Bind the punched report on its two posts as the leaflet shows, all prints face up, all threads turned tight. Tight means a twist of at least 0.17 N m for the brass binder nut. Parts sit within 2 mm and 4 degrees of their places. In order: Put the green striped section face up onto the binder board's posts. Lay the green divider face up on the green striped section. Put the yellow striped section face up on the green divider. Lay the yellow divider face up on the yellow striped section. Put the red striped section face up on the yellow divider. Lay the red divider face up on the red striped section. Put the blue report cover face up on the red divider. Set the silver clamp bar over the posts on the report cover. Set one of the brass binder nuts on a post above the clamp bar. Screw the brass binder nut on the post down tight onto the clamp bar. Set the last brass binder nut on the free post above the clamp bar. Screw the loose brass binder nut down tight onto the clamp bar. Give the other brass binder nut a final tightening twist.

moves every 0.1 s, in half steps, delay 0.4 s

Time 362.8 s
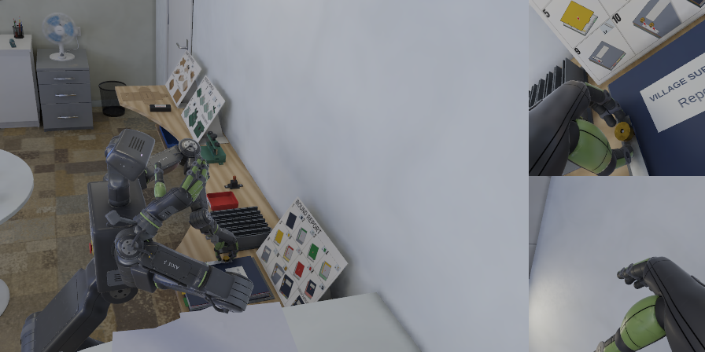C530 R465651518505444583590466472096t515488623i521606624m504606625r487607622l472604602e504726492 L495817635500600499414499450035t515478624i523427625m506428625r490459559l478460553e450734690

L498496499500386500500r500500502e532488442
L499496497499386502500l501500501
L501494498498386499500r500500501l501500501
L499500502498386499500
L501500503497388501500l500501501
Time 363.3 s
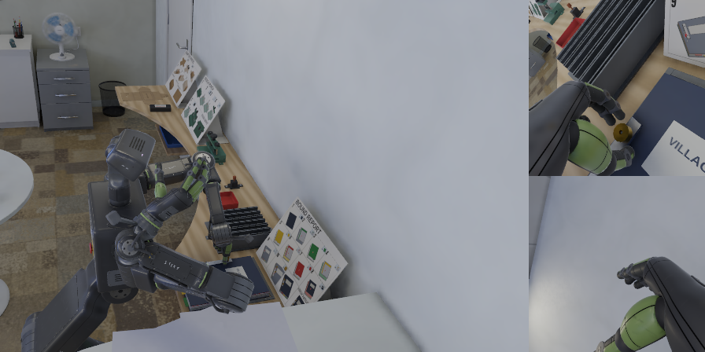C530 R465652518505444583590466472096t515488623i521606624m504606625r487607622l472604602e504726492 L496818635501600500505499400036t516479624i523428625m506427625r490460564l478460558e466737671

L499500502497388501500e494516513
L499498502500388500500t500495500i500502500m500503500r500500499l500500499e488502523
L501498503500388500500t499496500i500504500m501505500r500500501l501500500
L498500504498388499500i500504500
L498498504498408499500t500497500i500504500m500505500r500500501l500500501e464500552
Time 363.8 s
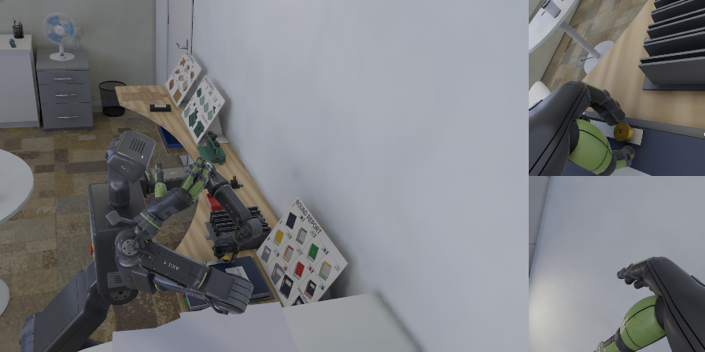C530 R465651518505444583590466472096t515488623i521606624m504606625r487607622l472604602e503727491 L496817634500600499591499458036t516479624i523428625m506427625r490460566l479461559e468744668

L498496504498454499500i500504500m500505500
Li500504500m500505500
L496500498500500500500t500497500i500499500m500505500
Li500499500m499500500
Lt500497501m500499500
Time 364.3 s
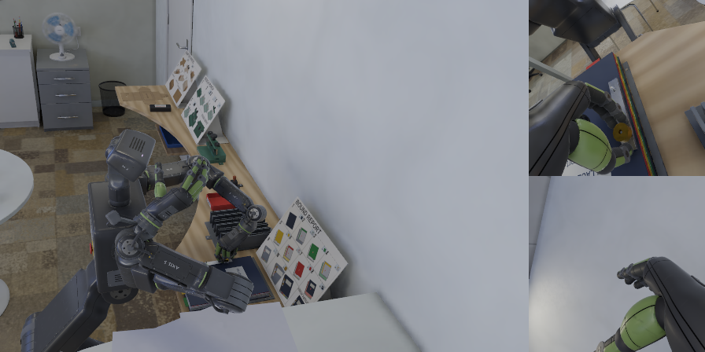C530 R465651518505444583590466472096t515488623i521606624m504606625r487607622l472604602e503726492 L497817635500600499587500550025t515474624i523433625m506433625r490460566l479461560e461745679

Lt500497501
Lt500496500
L497498501500502500500t500498499i500501500m500501500
L497498501500524500500t501492497i500504499m500504498r500500498l500500499
L496500498501568498500t501488496i499506498m500506497r500500497l501500497
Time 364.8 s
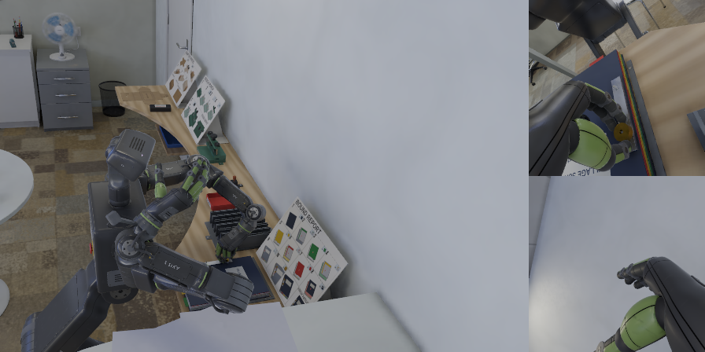C530 R465651518505444583590466472096t515488623i521606624m504606625r487607622l472604602e504726492 L497817635500600499586500551021t515470625i523433625m506436625r490460566l479461560e460745680

L496498498501602498500t500491497i500504499m500504498r500500497
L496498500502612501500t500489497m500504499r500500497l501499497
L496498500502592501500t500488497i499505499m500505499r500500497
L496496500500546500500t500486496m500506498r500500497l500500498
L495498502500512500500t500485495i499507498m499507497r500500497l500500498
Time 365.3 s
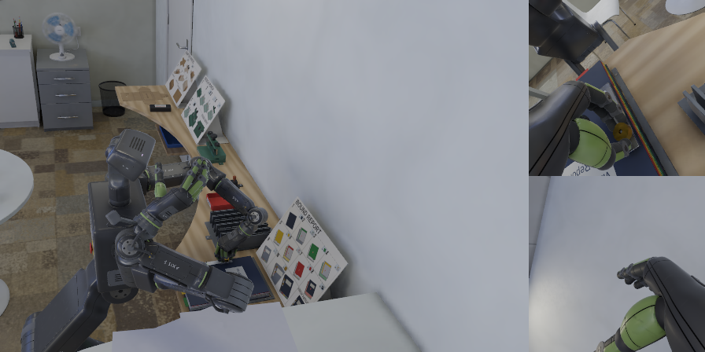C530 R465651518505444583590466472096t515488623i521606624m504606625r487607622l472604602e504726492 L497818634501600499598499519017t516468624i523435625m506438624r490460564l479461558e463745676

L497498503t499484495l500500498
Lr500499497l500499498
L496498500501520498500l500499498
L496498500501566498500
L495498502500600500500r499499498l500499499
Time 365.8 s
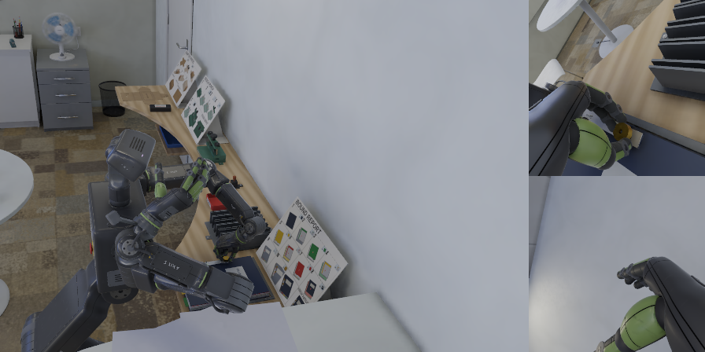C530 R465651518505444583590466472096t515488623i521606624m504606625r487607622l472604602e504726492 L497817634500600499594500466016t516468624i524435625m506438625r490460560l479460554e467743668

L495498502502612501500
L495498502503592499500
L495496502500546500500r500498499l500499499
L497498503500512500500
hold
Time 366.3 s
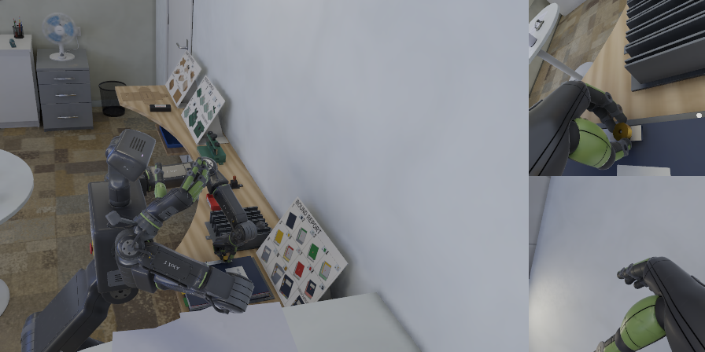C530 R465651518505444583590466472096t515488623i521606624m504606625r487607622l472604602e504726492 L496818634500600499562499422016t515468624i524435625m505438624r490459557l478459552e468740666

hold
L497498503500546500500e496478505
L496498505500596500500
L498498505501612498500
L498498505501604498500
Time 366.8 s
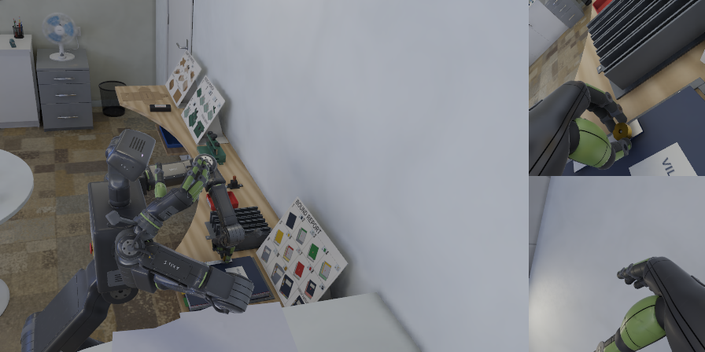C530 R465651518505444583590466472096t515488623i521606624m504606625r487607622l472604602e504726492 L496817634500600500534500406016t516468624i524435625m505438624r490457556l478458551e468737667

L498498504500566500500
L498498504
L498498504501502498500
hold
Lt499484495i499507498m501505498
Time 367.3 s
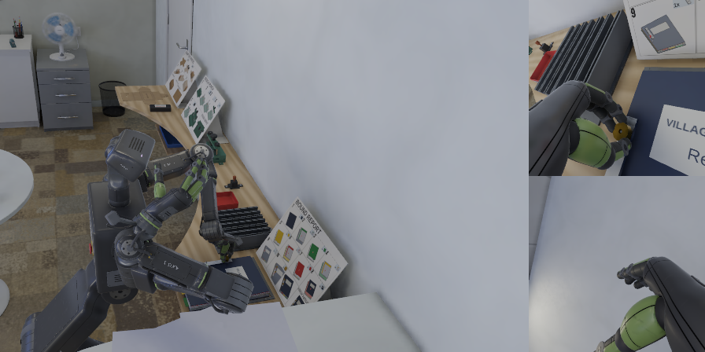C530 R465651518505444583590466472096t515488623i521606624m504606625r487607622l472604602e504726492 L495817634500600499454499411016t516468624i524435625m505438624r490457556l478458551e464729672

L498498504500506500500
L500498504500546500500
L499498506500590500500e455482557
L499498506500610500500e427504590
L499498508501606498500e420510585
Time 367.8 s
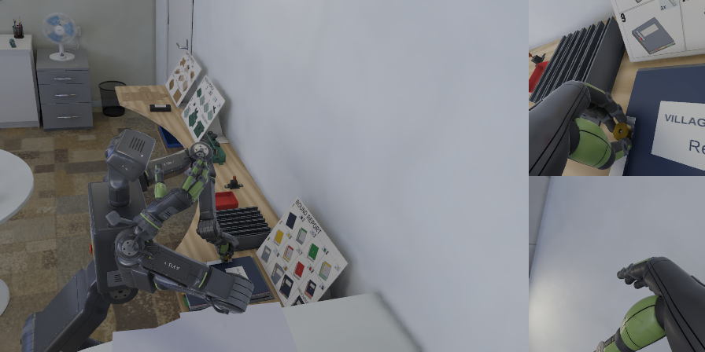C530 R465651518505444583590466472096t515488623i521606624m504606625r487607622l472604602e504726492 L495817634500600500449500414016t516468624i524435625m506438624r490457556l478458551e463728674

L499498506501566498500e447504551
hold
L501498503498502499500
hold
L500498504
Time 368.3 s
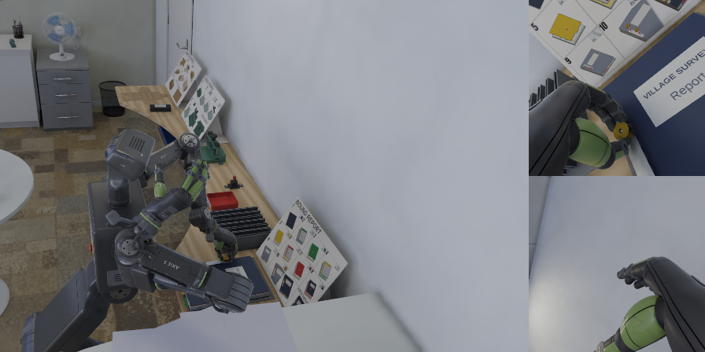C530 R465651518505444583590466472096t515488623i521606624m504606625r487607622l472604602e504726492 L495817635500600500402500478016t516467624i524434625m506438625r490457556l478458551e449727689

Lt498489496i498506498m500504498
Lt499496499i499502500m500502500
L500498504500498500500t500501500i500499500m500499500e495512506
L500498504500496500500t500503500i501497500m500497500e494518508
L498500504500488500500t500504500i500495500m500495500e504516500
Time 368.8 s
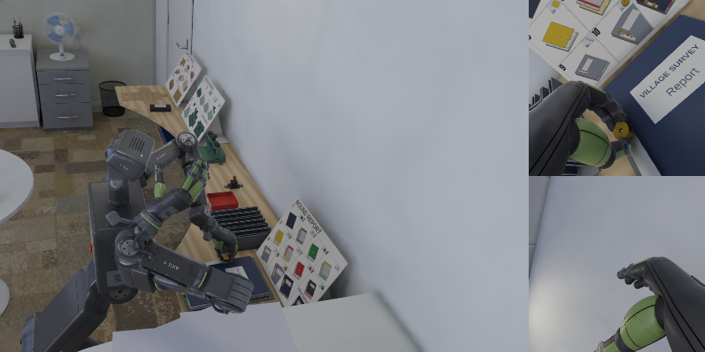C530 R465651518505444583590466472096t515488623i521606624m504606625r487607622l472604602e504726492 L495817635500600499402500482016t516467624i524435625m506438625r490457556l478458551e447727691

L498500499500450500500t499510500i500492500m500491500r500502504l500502503
L500498496498410499500t499509500i499496500l501503505
L498498495498390499500t499505500i500499500r500502507l500501503
L498498495500386500500i500501500r500500504l501501505e565528428
L497498497500386500500i500501500r500500504
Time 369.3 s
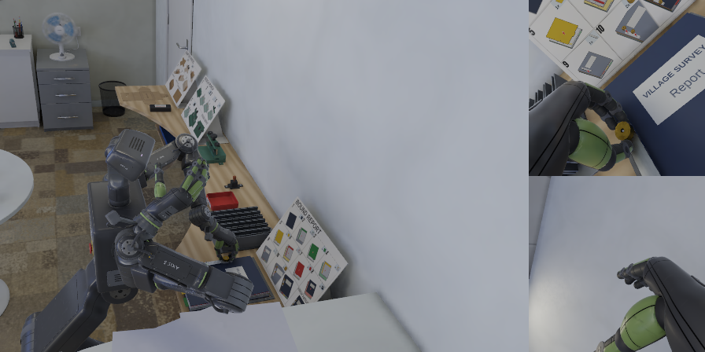C530 R465651518505444583590466472096t515488623i521606624m504606625r487607622l472604602e504726492 L495817636500600499404500473025t517472624i524430625m506433625r490457556l478458551e446730692

L497498497500384500500l501501504e545508433
L497498497499384502500r500500502e539500438
L499496497500386500500
L500498500498388499500r500501501e515518476
L497502501497388501500r500501501e509512484
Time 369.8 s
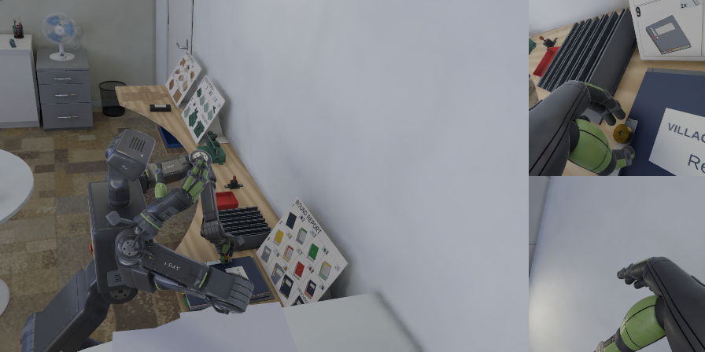C530 R465651518505444583590466472096t515488623i521606624m504606625r487607622l472604602e504726492 L496818635501600499475499403036t515479624i524428625m506428625r490459564l479461558e462738677

L500496500498388499500
L500498500498388499500t500497500i500503500m500503500
L499498502500388500500t500495499i500502500m500501500
L501498503500388500500t500496500i500504500m500503500
L500500504498388499500t499496500i500504500m500504500e469512550
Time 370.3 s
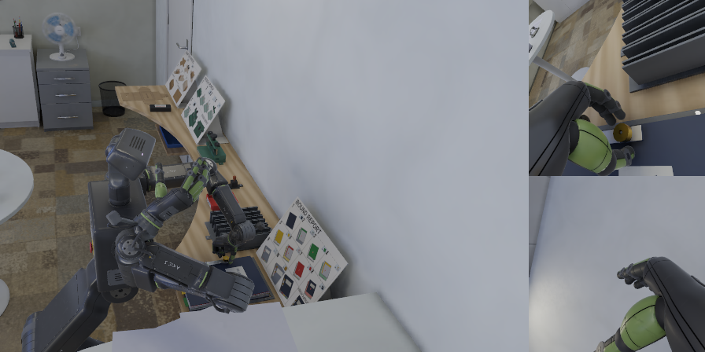C530 R465651518505444583590466472096t515488623i521606624m504606625r487607622l472604602e504726492 L496817634501600499574499433036t515479624i524428625m506428625r490460566l479461559e468741667

L498498504498396499500i500504500
L497496503498434499500t500496500i500504500m500504500
L497496501t500496500i500504500m500504500
L498500499500498500500t500496500i500505500m500504500
Lt500496500i499500500m500504500
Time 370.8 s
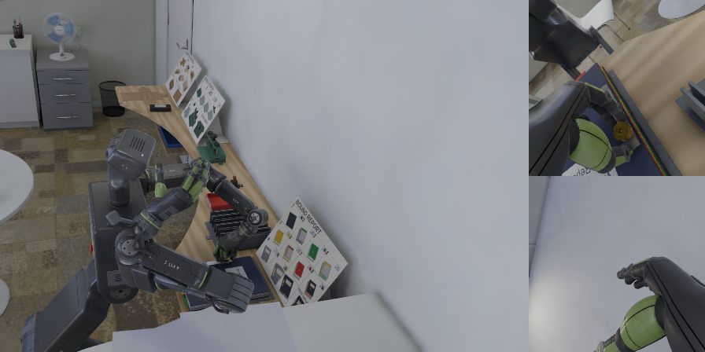C530 R465651518505444583590466472096t515488623i521606624m504606625r487607622l472604602e504726492 L497818635500600500594500533026t515473624i524433625m506432625r490460566l479461559e463746675

Lt500501500i499499500m500504501
Lm500502501
L497500501500510500500t500492498i499507499m500502499r500500499
L497500501500550500500t501483495i499510497m499506496r500500497l500500497
L496500500501592498500l501500497
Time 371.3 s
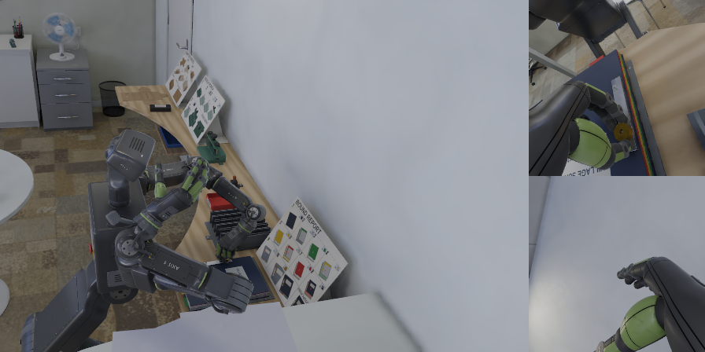C530 R465651518505444583590466472096t515488623i521606624m504606625r487607622l472604602e504726492 L497817635500600500586500551018t515470625i524435626m506437625r490460566l479461559e460747680

L496498500501610498500t501483494i499510497m500506497r500500497
L496498500502604501500t501482494i499511497r500500497l501499497
L497498501502564501500t501481494i499512497m500506498
L497498503500522500500r500500497l500500498
Lt501480493i498513496m500507497r500499497l500500498
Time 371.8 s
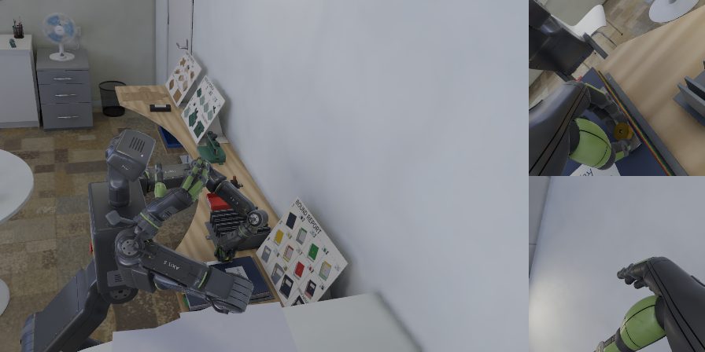C530 R465651518505444583590466472096t515488623i521606624m504606625r487607622l472604602e504726492 L497818634501600499600499506015t515468624i523436625m506439624r490460563l479461557e464747674

Lt501477491i498514495m500508496l500500498
L499498502500508500500t502476490r500499498l500499498
L497498501501548498500r500499498e509480484
L497498503501590498500t502476491i497514495l500499499
L497498503501610498500
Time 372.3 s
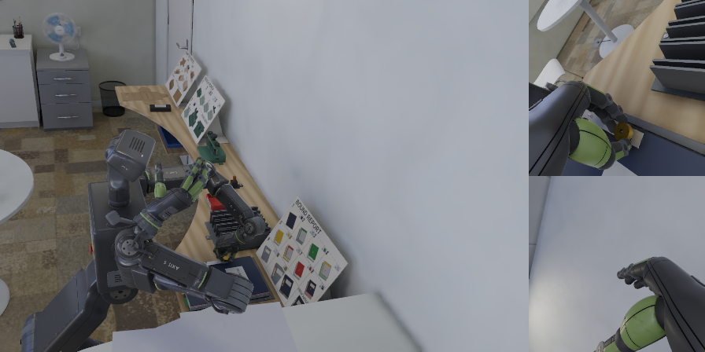C530 R465651518505444583590466472096t515488623i521606624m504606625r487607622l472604602e503726491 L496818634500600499594500466015t516468624i524436626m506440624r490459559l479460553e467745669

L497498503503606499500t502477491r499499499l500499499
L498498504502566501500
hold
L501498503500502500500
hold
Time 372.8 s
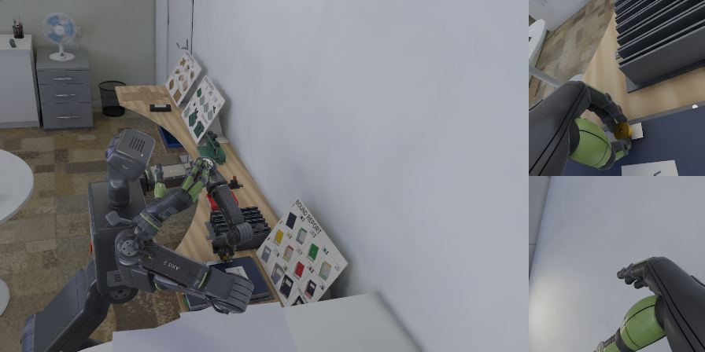C530 R465651518505444583590466472096t515488623i521606624m504606625r487607622l472604602e504726492 L496818634501600499552499415014t516467624i523436626m506440624r490458557l478459551e468739667

L499498502500504500500
L499498502500526500500
L499498502499548497500t499476491i499516495m500507498r500499500
L498498504499558497500
L498498504500560500500
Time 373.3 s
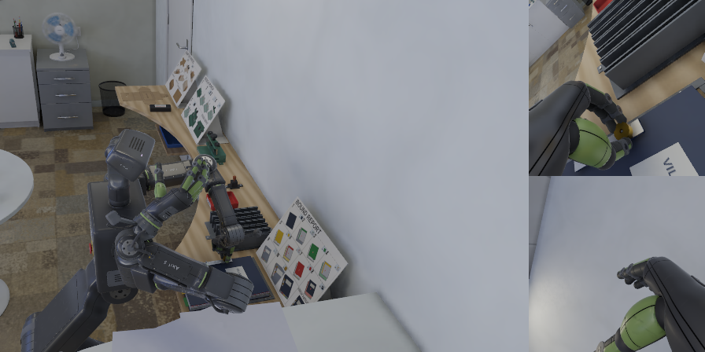C530 R465651518505444583590466472096t515488623i521606624m504606625r487607622l472604602e504726492 L496818634500600500534500406014t517468624i523436625m506440624r490458556l478458551e468737667

L501498503500560500500
L501498503500562500500
L499498502501562498500
L499498502501558498500
L499498502500536500500
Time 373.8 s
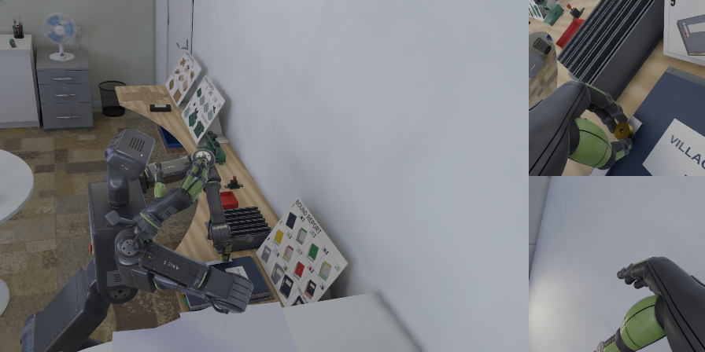C530 R465651518505444583590466472096t515488623i521606624m504606625r487607622l472604602e504726492 L495818635500600500487500401014t517468624i524436626m507440625r490457556l478458551e466733670

L500498500
Lt496476490m499505497
hold
L500498500498504499500
L499498502498526499500
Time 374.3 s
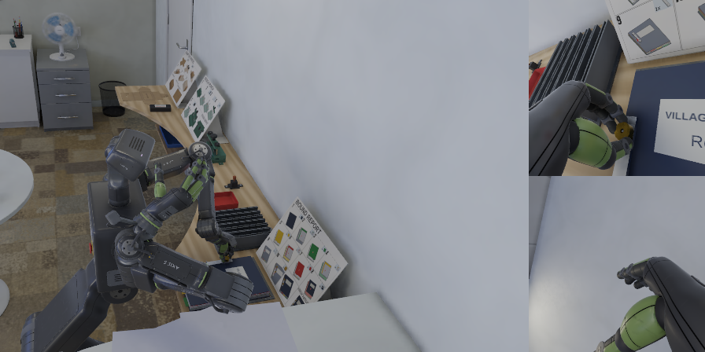C530 R465651518505444583590466472096t515488623i521606624m504606625r487607622l472604602e504726492 L495817635500600500445500417014t518468624i524435626m506441625r490457556l478458551e462728675

L498498504500548500500
L498498504501558498500
L498498504500556500500
L498498504500534500500t495478491i497516494m501505498e477496527
L499498502500512500500
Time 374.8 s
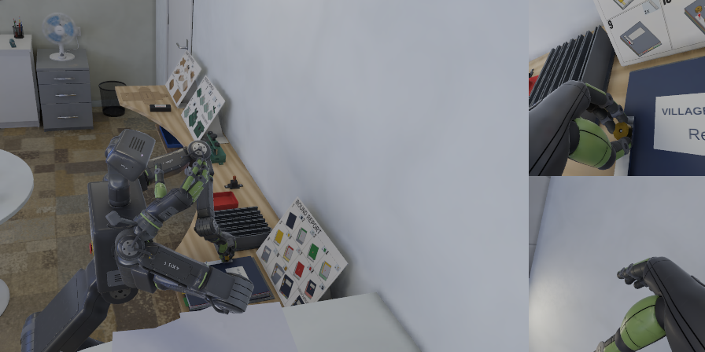C530 R465651518505444583590466472096t515488623i521606624m504606625r487607622l472604602e504726492 L495818635500600499434500425013t517467624i525436626m505440624r490457556l478458551e461728677

hold
Lt493478491
Lt496483494i498513496m501503499
Lt498494499i499504499m500501500
Lt500501500i500499500m500499500
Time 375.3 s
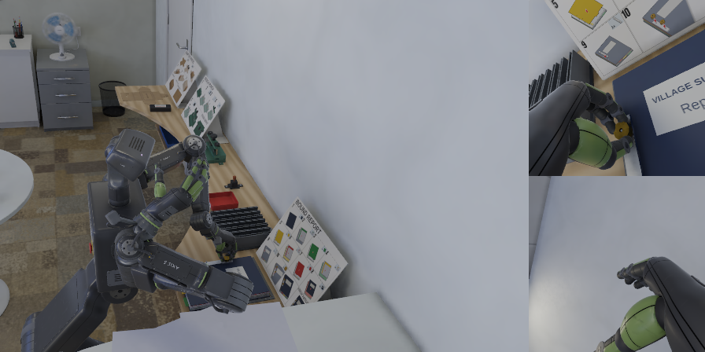C530 R465651518505444583590466472096t515488623i521606624m504606625r487607622l472604602e504726492 L495818635500600500414500449013t519467624i525436626m505441624r490457556l478458551e455726683

Lt499503500i500497500m500496500
Lt499504500i500495500m500494500
Lt497510500i499491500m500487501r500502503l500501504
L497498501t496509500i499495500m501487501r500503504l500501503
Lt497506500m501493500r500502506l501502506
Lt498502500m501499500l500501503
Ll500500503
